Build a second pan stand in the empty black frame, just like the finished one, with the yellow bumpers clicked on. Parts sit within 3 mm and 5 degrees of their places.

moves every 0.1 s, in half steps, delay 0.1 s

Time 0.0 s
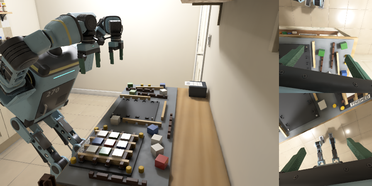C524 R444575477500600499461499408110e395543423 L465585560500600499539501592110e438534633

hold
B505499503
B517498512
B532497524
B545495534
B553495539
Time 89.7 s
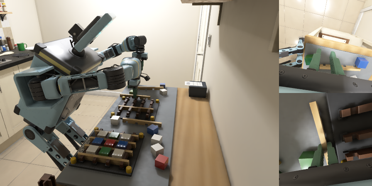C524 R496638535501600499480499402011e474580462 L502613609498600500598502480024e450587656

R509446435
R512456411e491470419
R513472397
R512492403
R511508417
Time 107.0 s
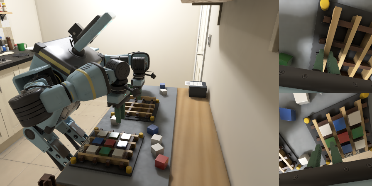C524 R483614423500600499464500407024e422575380 L502632517499600499481499402011e500590593

L500510500
L500512500
L500512500
L500510500
L500510500
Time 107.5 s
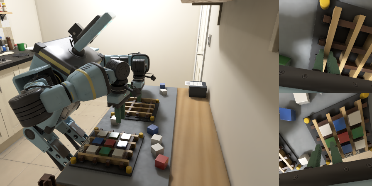C524 R483614424500600499464499407024e422575380 L502635517499600499481498402011e500591594

L500512500
L500512500
L500510500
hold
hold
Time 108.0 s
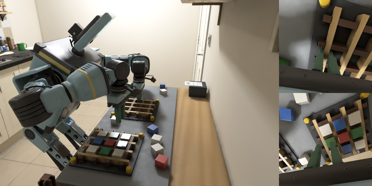C524 R483614424500600499464499407024e422575380 L502638517499600499481499402011e500593594

L500502500500500500513
L500498500
L500484500
L500470500
L500460500
L500458502
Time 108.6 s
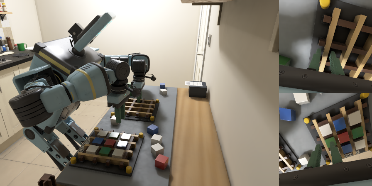C524 R483614424500600499464499407024e422575380 L502634517499600499481499402024e500591594

L494470517500502500500
L488486539500506500526
L476496578500512500500
L466500611500514500525e468502607
L461500621502516500500e457500618
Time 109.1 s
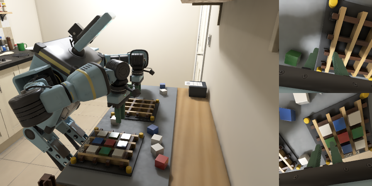C524 R483614423500600499464500407024e422575380 L499628526499600499476498403045e498589602

L464500611502516502500e450500607
L474500578502512502500
L485502543502506502500
L494502517500504500500
hold
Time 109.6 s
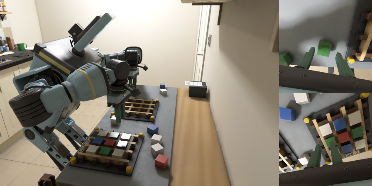C524 R483614424500600499464500407024e422575380 L491628550499600499465499406056e488589625

hold
hold
L502510498
L502520498
L500526500
